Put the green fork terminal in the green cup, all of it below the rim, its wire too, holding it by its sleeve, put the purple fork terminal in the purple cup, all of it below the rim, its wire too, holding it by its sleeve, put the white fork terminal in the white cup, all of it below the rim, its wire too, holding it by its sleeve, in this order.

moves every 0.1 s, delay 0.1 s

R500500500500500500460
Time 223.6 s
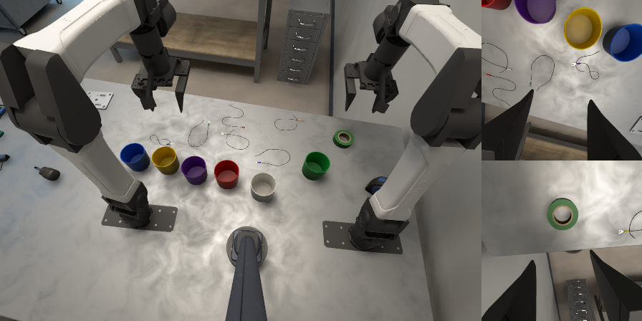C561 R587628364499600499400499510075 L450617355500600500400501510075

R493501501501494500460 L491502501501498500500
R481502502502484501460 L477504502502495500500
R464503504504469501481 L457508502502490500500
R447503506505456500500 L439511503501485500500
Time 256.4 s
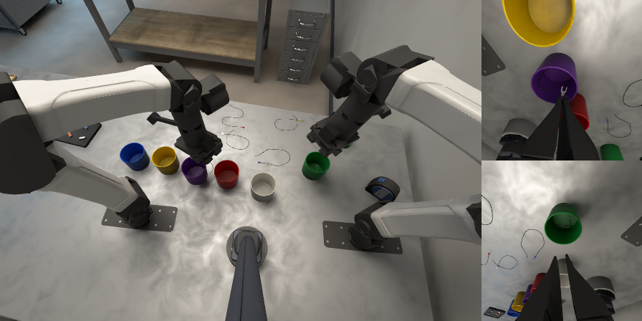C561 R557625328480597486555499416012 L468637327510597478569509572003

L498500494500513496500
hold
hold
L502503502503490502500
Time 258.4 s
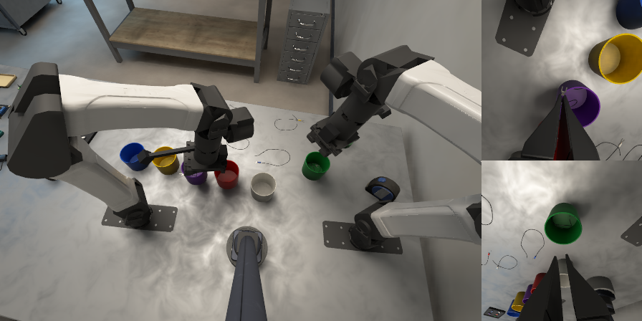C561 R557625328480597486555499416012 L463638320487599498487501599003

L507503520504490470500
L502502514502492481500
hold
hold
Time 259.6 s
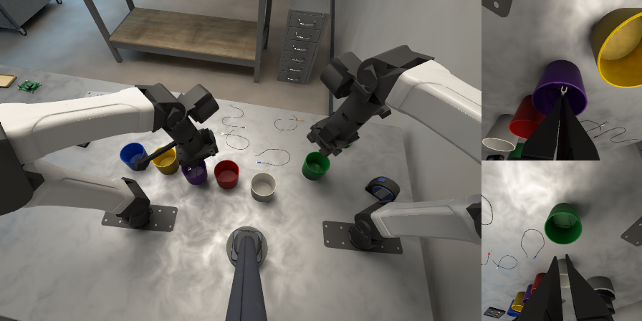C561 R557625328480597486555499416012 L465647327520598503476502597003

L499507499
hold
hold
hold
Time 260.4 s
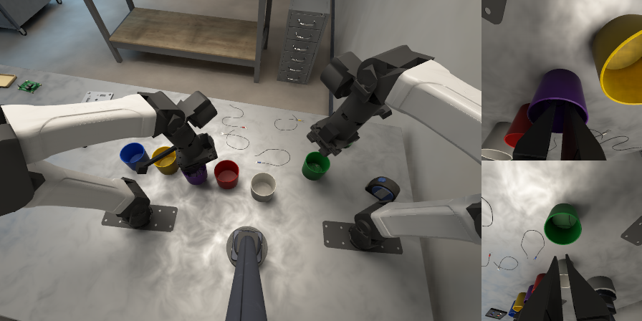C561 R558625329481597487551498414012 L464649326520598502476503597013

R523498515495548490500 L506466501500500500507
R526497517495555490500 L507471506500502502500
R526497518496556490500 L508480513500505505500
R527498518497556491500 L513489527501511507500
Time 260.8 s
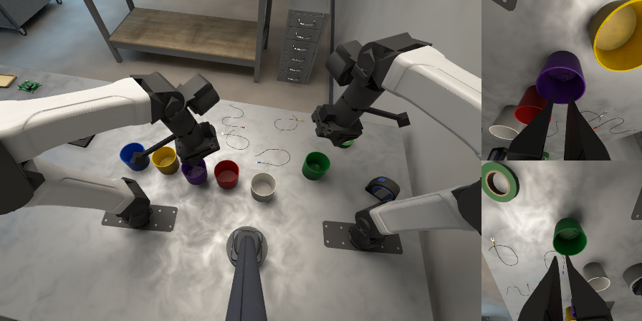C561 R566624334486599491488489401012 L467637328519598502478502598020

R527499518497556491500 L519494540502516507500
R527499518498557492500 L524502552502521507500
R527499519499558492500 L526510560502522507500
R527499518500557493500 L526520559501520507500
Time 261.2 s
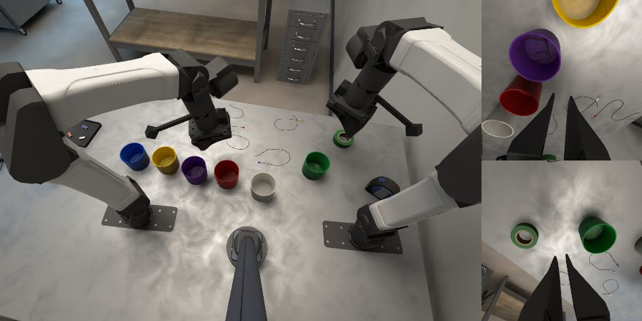C561 R574624340491599494430490429012 L473635341512599501495500600020

R526499518500555494500 L525526555501515507500
R522499515501546494500 L519529543500509507500
R517500512502536495500 L513527531500504506500
R510500507502521496500 L506518517
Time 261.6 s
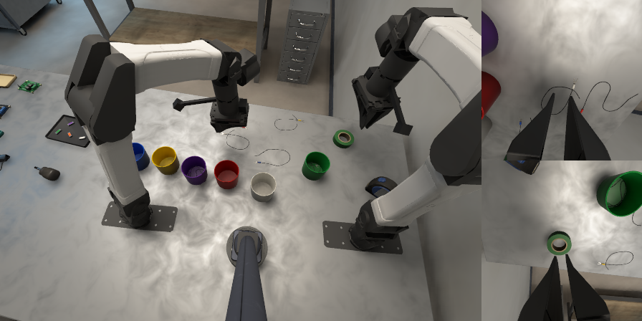C561 R584623346498600498400498496012 L483645362502600500516500599020

R505500504
hold
hold
hold
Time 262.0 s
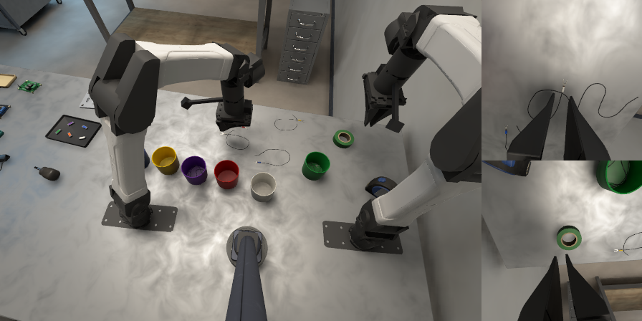C561 R586623347500600500400500509012 L484648364501600499516500599020

hold
hold
hold
hold
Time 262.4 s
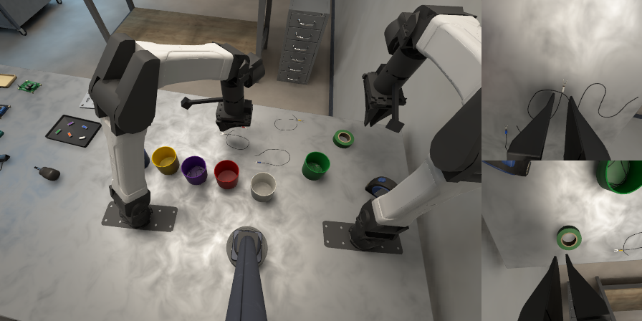C561 R586623347500600500400500509012 L484648364501600499516500599020

hold
hold
hold
hold
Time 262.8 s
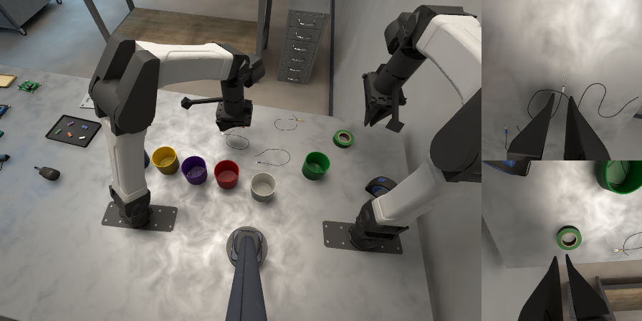C561 R586623347500600500400500509012 L484648364501600499516500599020

hold
hold
hold
L501510503499501502496
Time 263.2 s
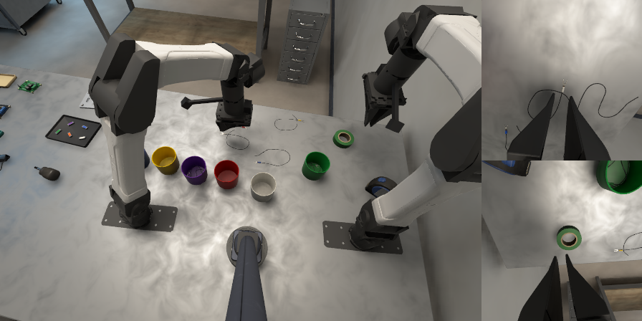C561 R586623347500600500400500509012 L484648364501600499516500599020

L502519504497501504500
L504521503
L507517502
L507514501
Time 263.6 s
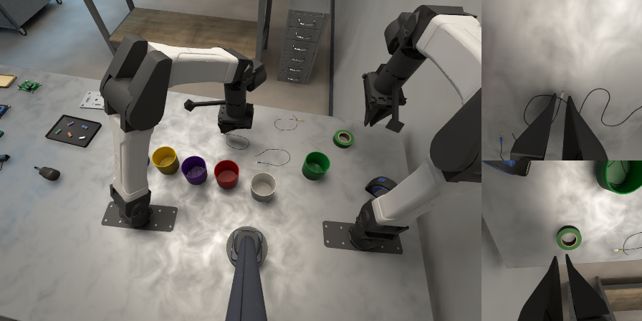C561 R586623347500600500400500509012 L485653365497600496517504598016

L507513500
L504509500
hold
hold
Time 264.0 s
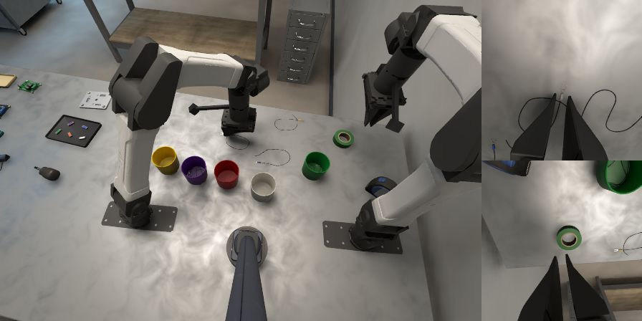C561 R586623347500600500400500509012 L487657365497600497517504598016

L502502500500500500484
L502501500
hold
L502501501500499499500
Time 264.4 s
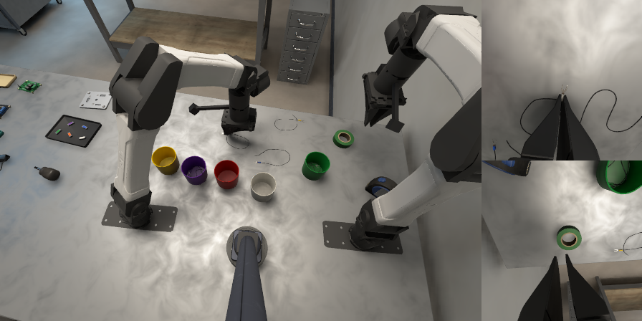C561 R586623347500600500400500509012 L487656365496600497518504598003

L502496501502499496500
L502489500503499492500
L503478500504496489500
L504469499504493489500
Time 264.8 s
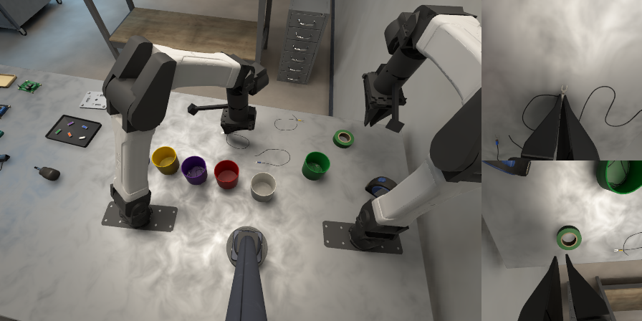C561 R586623347500600500400500509012 L487654365502600499516501599003

L505458498504489489500
L505449496503485489500
L505439494501481488500
L506432492500478487500
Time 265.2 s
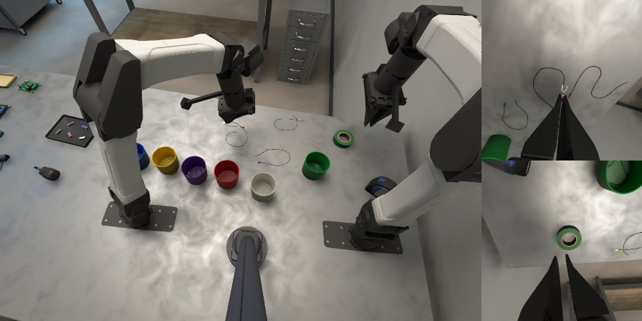C561 R586623347500600500400500509012 L489635364518598506498494600003

L507430488498473486500
L509432484496469486500
L511436478493466485500
L513440472491465484500
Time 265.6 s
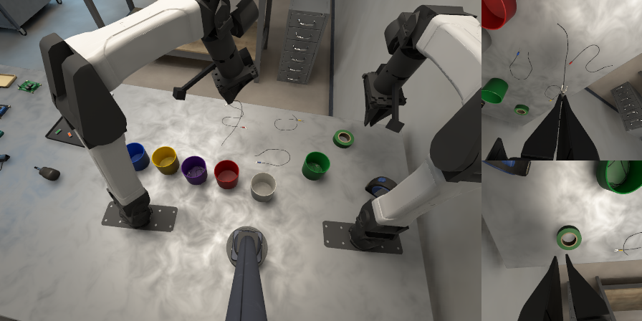C561 R586623347500600500400500509012 L493610359532594512460502592003

L515445466489464483500
L516449460487462483500
L518457452484461484500
L520464444481460485500
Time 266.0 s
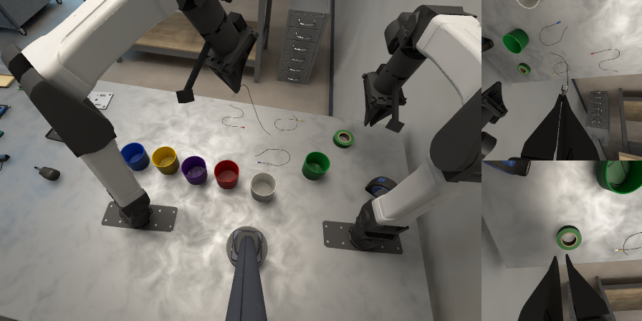C561 R586623347500600500400500509012 L499591345545588517425526561003

L522472439478460487500
L522479439477461489500
L522485442477464491500
L520489449479468492500
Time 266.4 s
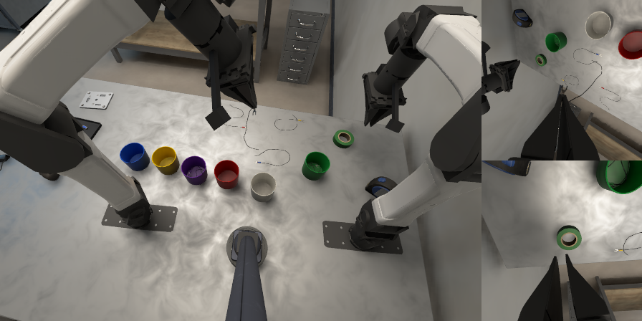C561 R586623347500600500400500509012 L506583325550585516414548515003

L517493457482474493500
L515496465485479495500
L512498473488483496500
L510499481490487497500
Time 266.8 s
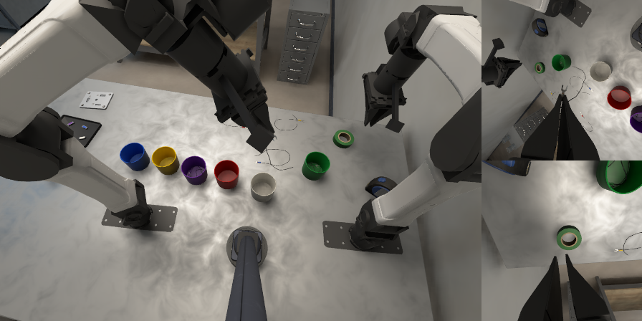C561 R586623347500600500400500509012 L513580310552584513419554476003

L506499489
L503499496498497499500
hold
hold
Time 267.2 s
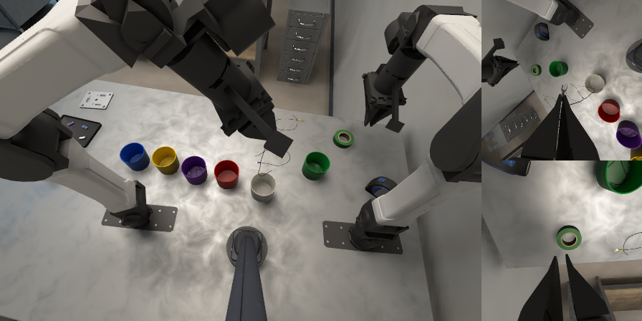C561 R586623347500600500400500509012 L514580305553584511423553465003

hold
hold
hold
hold
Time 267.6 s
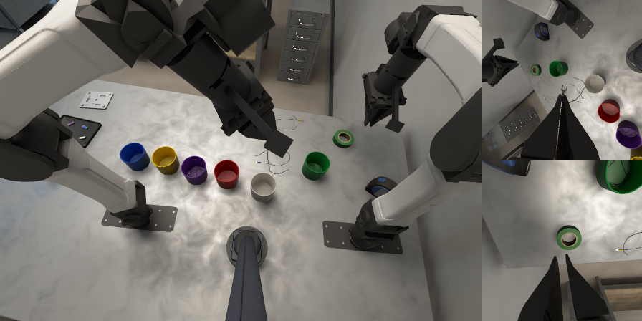C561 R586623347500600500400500509012 L514580305553584511423553465003

hold
hold
hold
hold
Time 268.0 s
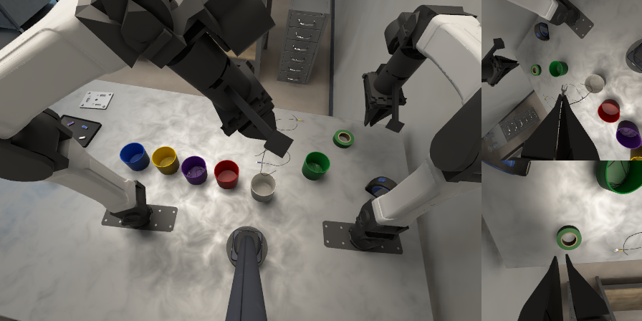C561 R586623347500600500400500509012 L514580305553584511423553465003

hold
hold
hold
hold
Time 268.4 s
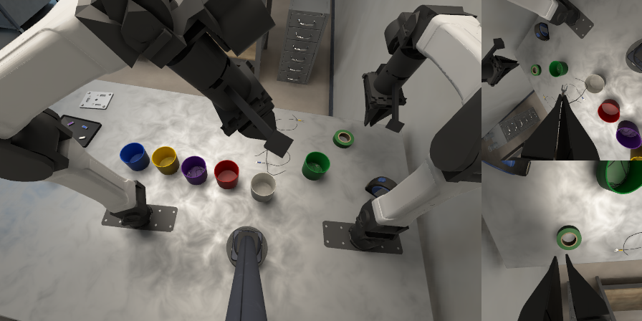C561 R586623347500600500400500509012 L514580305553584511423553465003

hold
hold
hold
hold
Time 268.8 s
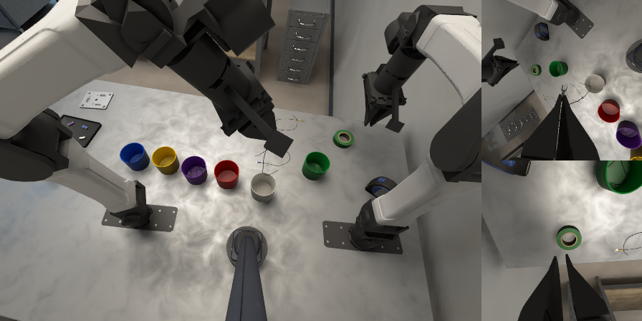C561 R586623347500600500400500509012 L514580305553584511423553465003

hold
hold
hold
hold
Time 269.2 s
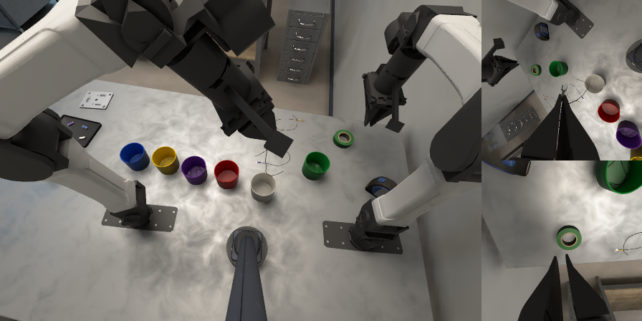C561 R586623347500600500400500509012 L514580305553584511423553465003

hold
hold
hold
hold
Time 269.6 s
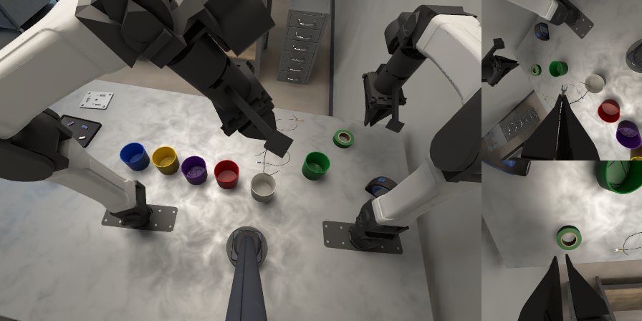C561 R586623347500600500400500509012 L514580305553584511423553465003

hold
hold
L501502503502495498500
L501505504504492498500
L500511504504492499500
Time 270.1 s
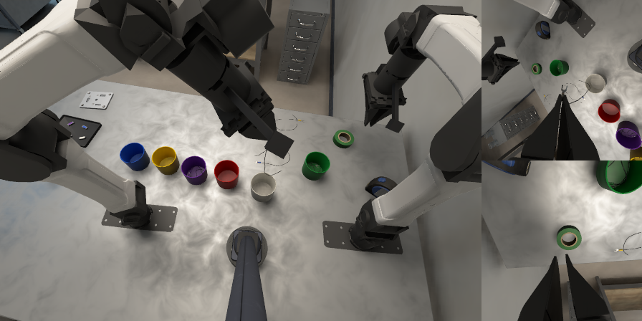C561 R586623347500600500400500509012 L514581306553584514424554464003

L500518503503495501500
L500526502501502503500
L502531501499509504500
L503536497495514504500
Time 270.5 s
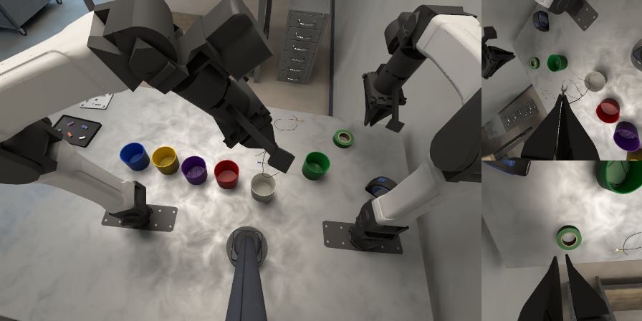C561 R586623347500600500400500509012 L515590307550585516422552465003

L503539494491517504500
L502540489489517503500
L501540485491518503500
L497538482495521503500
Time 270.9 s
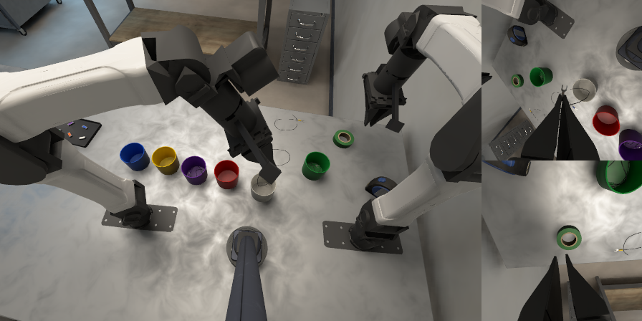C561 R586623347500600500400500509012 L515605303547588496414545477003

L493536482500526503500
L491529490503532505500
L492524499505536507500
L498525507507539507500
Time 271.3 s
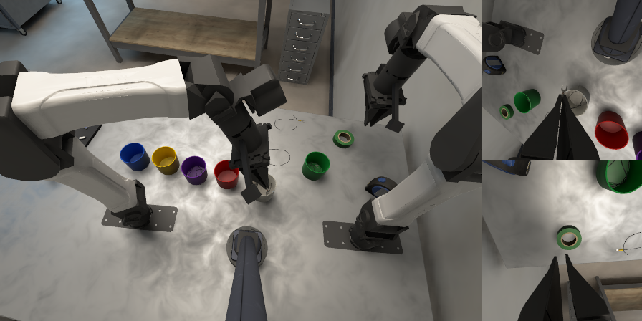C561 R586623347500600500400500509012 L512617299536592482408538512003

L503528512510539505500
L501526514511538503500
L496521516513537502500
L493520519512538502500
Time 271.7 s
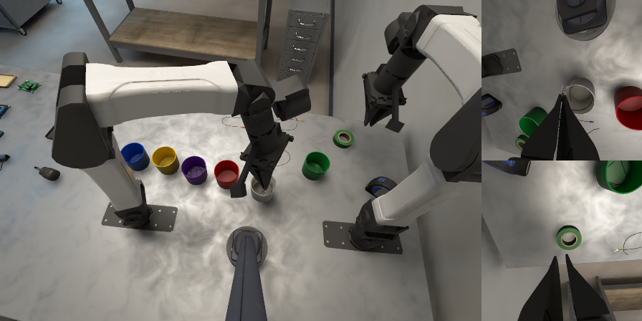C561 R586623347500600500400500509012 L513625304523595481421530554003

L493521522511540503500
L495520519509541504500
L496516515509543504500
L494510511509544504500
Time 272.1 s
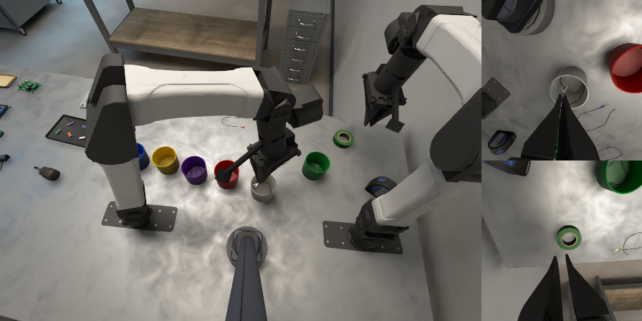C561 R586623347500600500400500509012 L510633311509599486465517592003

L491506510509545504500
L493505512507547504500
L500506513505549502500
L513506508501550500500
